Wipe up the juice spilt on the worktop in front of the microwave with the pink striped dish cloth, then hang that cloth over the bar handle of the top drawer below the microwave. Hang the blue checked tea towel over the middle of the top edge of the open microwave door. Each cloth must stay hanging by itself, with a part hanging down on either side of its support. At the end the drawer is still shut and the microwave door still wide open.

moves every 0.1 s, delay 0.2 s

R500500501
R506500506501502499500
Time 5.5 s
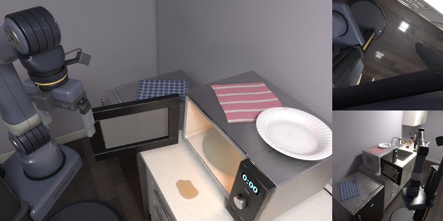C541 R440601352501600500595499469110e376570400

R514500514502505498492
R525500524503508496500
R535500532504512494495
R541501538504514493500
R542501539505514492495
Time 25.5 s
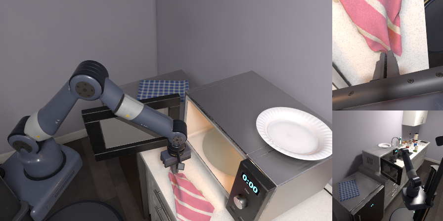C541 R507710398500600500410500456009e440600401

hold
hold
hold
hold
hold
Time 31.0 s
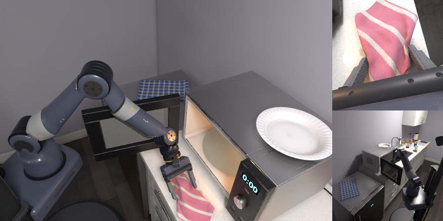C541 R516712375534575444414500448082e443603406

R498501499500501500490
R497501499500501500490
R498501499500500501490
R500501500500500501490
R500501500500500500490
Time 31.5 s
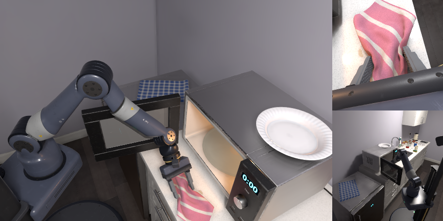C541 R516712375534575444414500449060e443603406

R498501499500500500490
R498501499500500500490
R499501500500500500490
R499501500500500501490
R500501500500500501490
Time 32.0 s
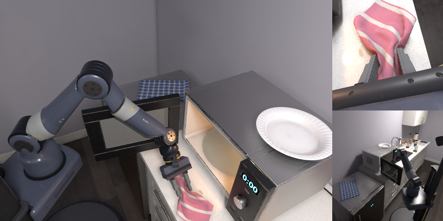C541 R516712375534575444414500449034e443603406

R499501500500500500490
R498501499500500500490
R498501499500500500490
R499501499500500501492
R499501499500500501494
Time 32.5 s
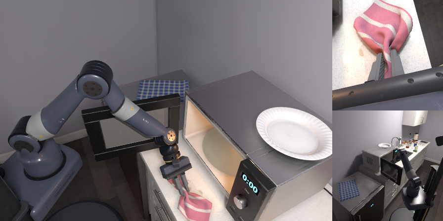C541 R516712375534575444414500448012e443603406

hold
hold
hold
hold
hold
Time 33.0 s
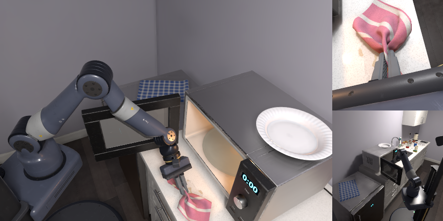C541 R516712375534576444414500448006e443603406

hold
hold
hold
hold
hold
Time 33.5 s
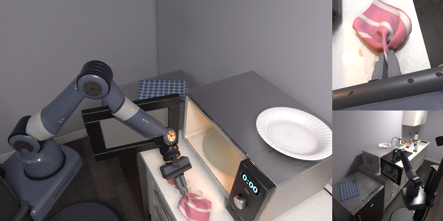C541 R516712375534576444414500448006e443603406

hold
hold
hold
hold
hold
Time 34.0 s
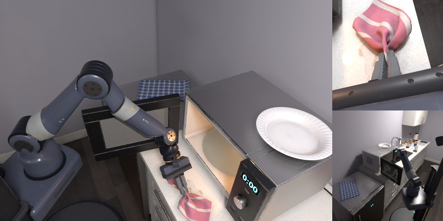C541 R516712375534576444414500448006e443603406

hold
hold
hold
hold
hold
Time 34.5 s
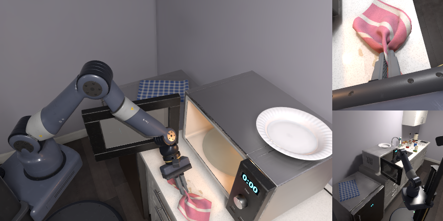C541 R516712375534576444414500448006e443603406

hold
hold
hold
hold
hold
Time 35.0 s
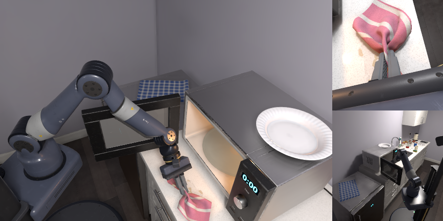C541 R516712375534576444414500448006e443603406

hold
hold
R503501503502498501500
R506500506504494503500
R510500511507490505500
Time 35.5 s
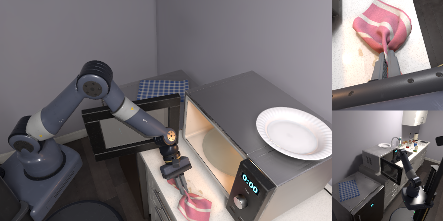C541 R517712376534577446416500446006e443603406

R512499514510488507500
R510498514511489508500
R505498513510491507500
R491498506507498504500
R478499500504504502500
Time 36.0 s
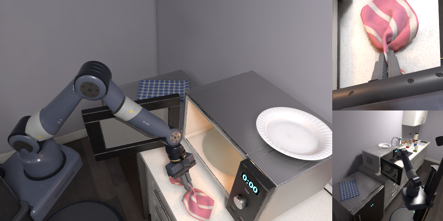C541 R521712382532588464426499433006e442602403

R473499497503507502490
R473499497503507502500
R480500501503506503500
R491500507504503503500
R505500513504499503500
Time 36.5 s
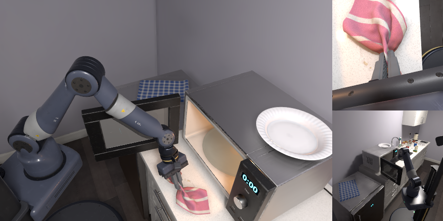C541 R509712382524591467419500441005e437597402

R514500517504497503500
R519500519503496503500
R517500518504496503500
R505501513504498503500
R492500506504501503500
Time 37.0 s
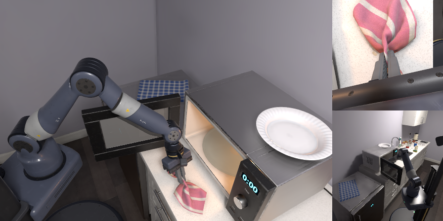C541 R516712390521594474422500437005e440600404

R481500500504504502500
R474501496504506502500
R472500494504506503500
R475500496504506503500
R491500504503503503500
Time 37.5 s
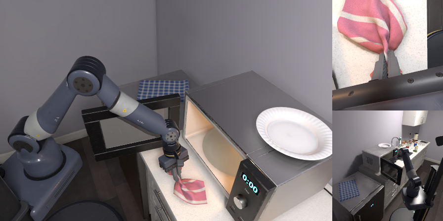C541 R507712390515597480418501443005e437597402

R508501513503499503500
R518501517503497503500
R519501518503497502500
R514501515503498501500
R506501511504498501500
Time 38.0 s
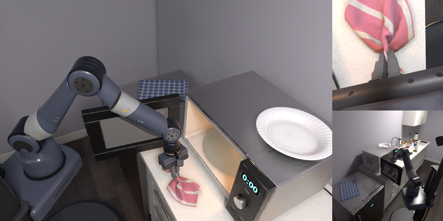C541 R509711396510598485418499443005e439599404

R493501503504500502500
R481501495503502502500
R475500492502503501500
R474501491502503502500
R478501492501503502500
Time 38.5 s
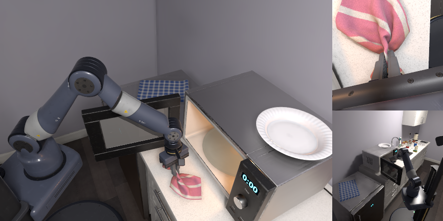C541 R504711396508599490417501444005e437597403

R484501494501502501500
R491500497
hold
hold
hold
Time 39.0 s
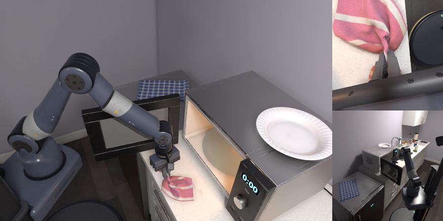C541 R498711394506599491416501446005e434594401

R498494495498498499500
R497486491495495496500
R496476486492491493500
R495469482490489492500
R494467481490488491500
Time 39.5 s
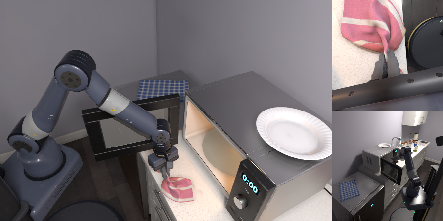C541 R497706390513598485420501440005e429590401

R493468481489488491500
R491471480489488491500
R489476480490487491500
R487482481493485494500
R485488484497484497500
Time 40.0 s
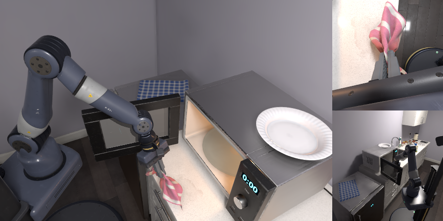C541 R493690379534590472436500423005e412579400

R483494484499482499500
R480498484500481499500
R479501484500482499500
R479502485500482499500
R479504485500482500500
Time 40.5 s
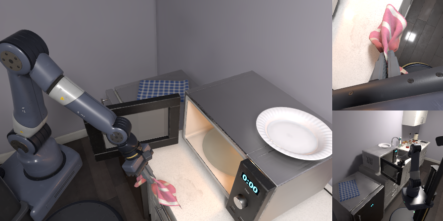C541 R482687370545588484467500406005e401575396

R480504486500482500500
R482507488499482499500
R483510489499481499500
R485514490500481500500
R487518491500481500500
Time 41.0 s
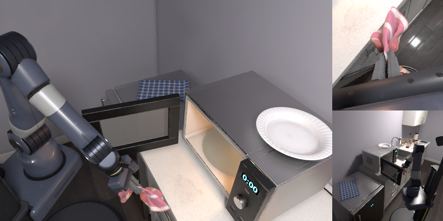C541 R473691363549587498496500400005e397574390

R489524494500481499500
R492528496500481499500
R494531497500481500500
R494532498500481500500
R495528499500484500500
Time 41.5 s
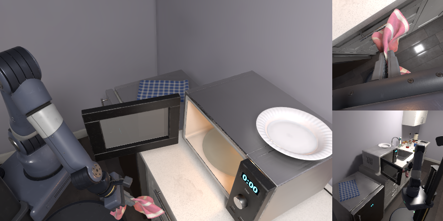C541 R468704359547587515530500405005e406581377

R496521499500487500500
R497512501500492500500
R499504501
hold
hold
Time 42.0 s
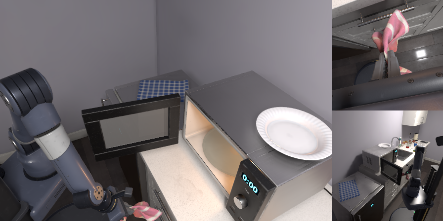C541 R466714358543587524548501412005e413587368

hold
hold
hold
R500500501
hold
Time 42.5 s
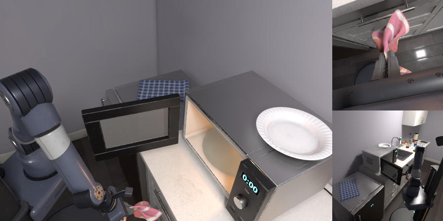C541 R466714358543587524548501412005e413587368

hold
hold
hold
hold
hold
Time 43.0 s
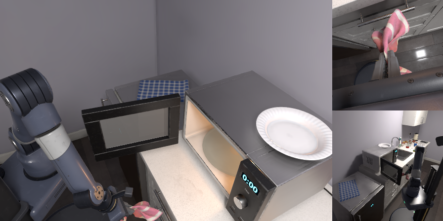C541 R466714358543587524548501412005e413587368

R505497504501499497500
R511494507503499494500
R516494509503500493500
R519495511
R519500511498499503500
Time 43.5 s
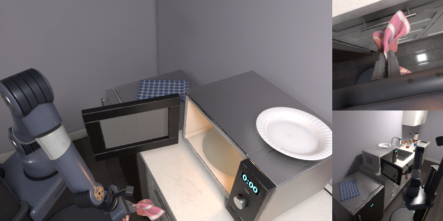C541 R470712361549583527548500412005e414588368

R516504509495499509500
R515506508494500511500
R515507508494500510500
R514508507496500506500
R513509507498500503500
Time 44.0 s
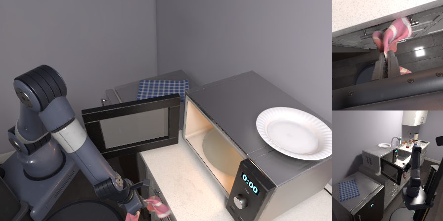C541 R480714366537591520548500412005e421589375

R512509507499500502500
R512509506
R509507505499499501500
R506505504
R503502503
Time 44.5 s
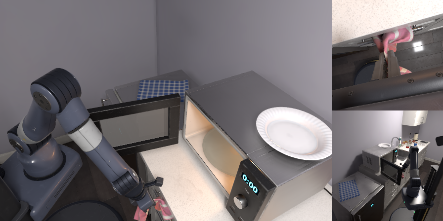C541 R487720369533593518548500412005e427593377

R500500501500500500500
hold
hold
hold
hold
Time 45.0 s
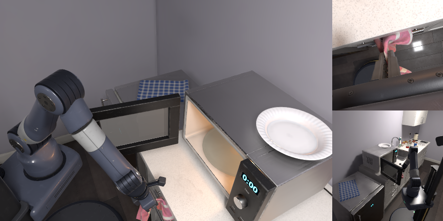C541 R487720369533593518548500412005e428594377

hold
hold
hold
hold
hold
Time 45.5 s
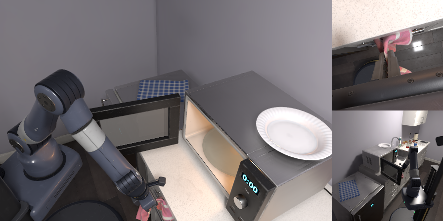C541 R487720369533593518548500412005e428594377

R500498502498499503500
R499497503496499507500
R499496503494499512500
R499496503492499515500
R500499503491499516500
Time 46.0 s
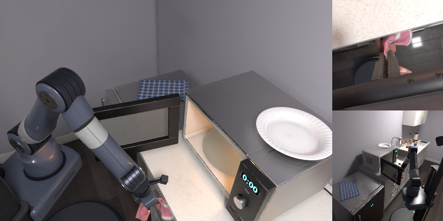C541 R487719370521597512549500413005e429593380

R501503503491499516500
R501504502492500513500
R501503501494500509500
hold
hold
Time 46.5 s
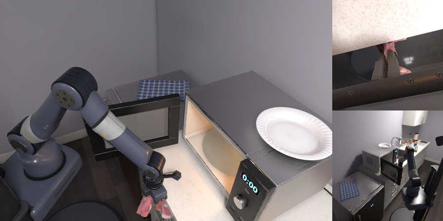C541 R488720371498600499549500413005e436598386

hold
hold
hold
hold
hold
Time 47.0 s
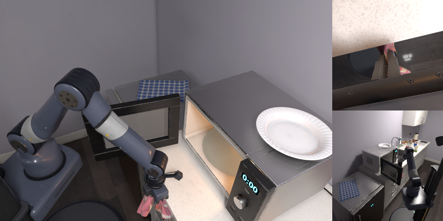C541 R488720371497600498549500413005e436598386

hold
hold
R500500501502499497500
R500500501504499494500
R500499500506499490500
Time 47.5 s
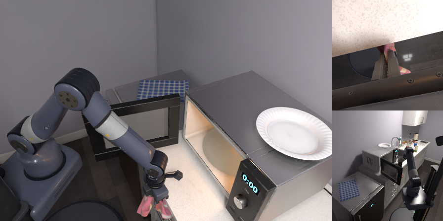C541 R488720371500600500550500413005e436598386

R500499500508498486500
R501499500509498485500
R501499500509498485500
R501499501509498485500
R501501501510498485500
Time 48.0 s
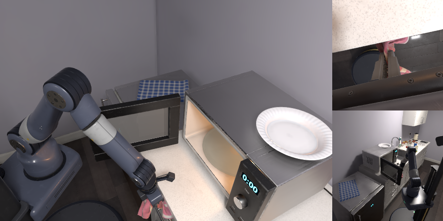C541 R489720371525596516552500415005e431595380

R502503501510498485500
R503504502509498485500
R503504503509498484500
R503505502509498485500
R505505501508499487500
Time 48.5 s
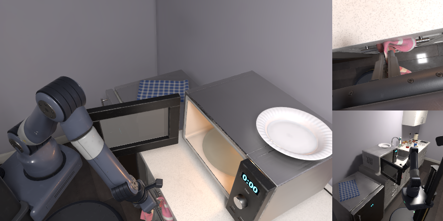C541 R489722372547583531555501416005e430598371

R506507503506499490500
R506508504504499493500
R506509504503500496500
R505507504502500497500
R504505503
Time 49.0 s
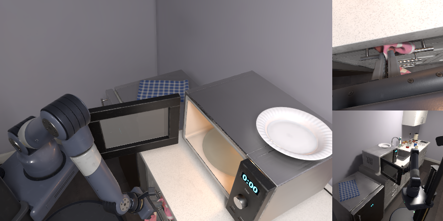C541 R492726373559571539555501417005e434606365

hold
hold
hold
hold
R499500501
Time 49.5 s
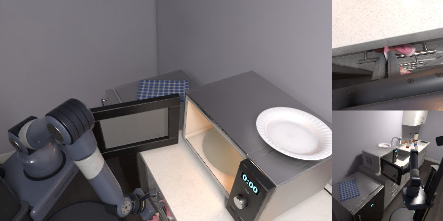C541 R494728373560570540555500417005e435607364

hold
hold
hold
hold
hold
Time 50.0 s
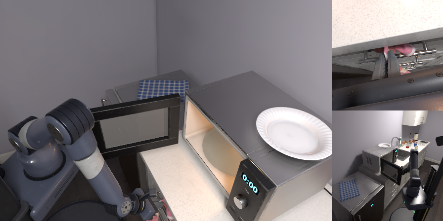C541 R494728373560570540555500417005e435607364

hold
R501501501
R502503502
R503506503499500501500
R503508503498500502500
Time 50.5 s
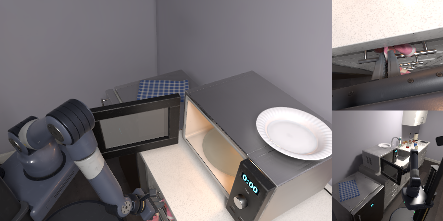C541 R494729373560570540555500417005e436608364

R501507502495501507500
R497506500492503513500
R495504498490504516500
R494504497490504516500
R493504497490504516500
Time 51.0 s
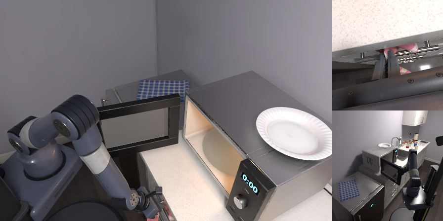C541 R494733374548582530552501415005e437606370

R492504497491505516500
R494502497493504513500
R495501498495503509500
R496501499497501505500
hold
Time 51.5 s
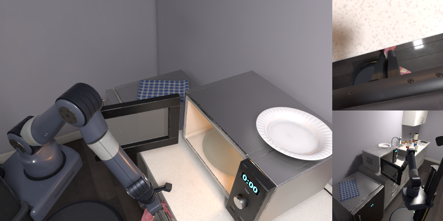C541 R491734372527595514545500411005e439604378

hold
hold
hold
hold
R501500502502500497500
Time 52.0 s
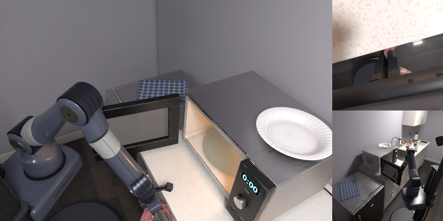C541 R491735372526596513545500411005e439604378

R503500503503500494500
R504500503505499490500
R505500503507498488500
R506501503507498487500
R507502504507497486500
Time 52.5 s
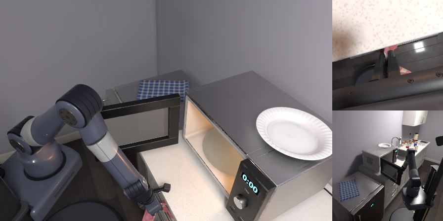C541 R493735373540589522547501412005e438605375

R508502504507497486500
R508502503507497487500
R506502503506497489500
R504501502504497492500
R503500502
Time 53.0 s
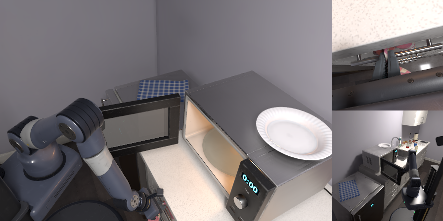C541 R496736374556576534551501414005e440612367

hold
hold
hold
hold
R499500501500500500540
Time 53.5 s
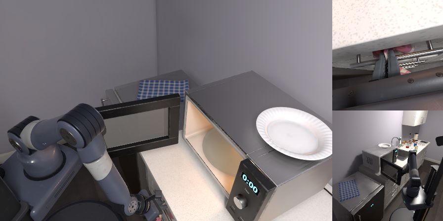C541 R497736375558573535552500415005e441613366

R499500501500500500540
R500500501500500500540
R500499500500500500540
R499499500500500500533
hold
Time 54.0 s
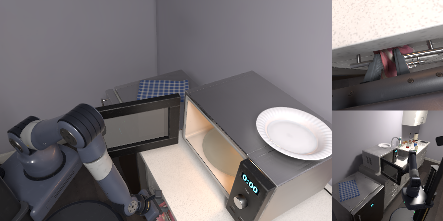C541 R497736375558573535552500415041e441613366

hold
hold
R499499500500500500506
R497497500
R495494499499500500513
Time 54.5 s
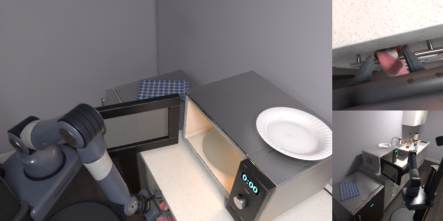C541 R497736375558573536552500415066e440613366

R492491497498500501500
R489488495498500502510
R486484494498500503500
R481481492498500504500
R478477490498500505500
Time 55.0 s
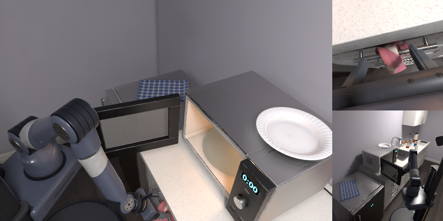C541 R492731372556576533552499415085e436607366

R476475489497500505500
R475475489497500505500
R477477490497500505500
R482481492498500504500
R488488495498500503500
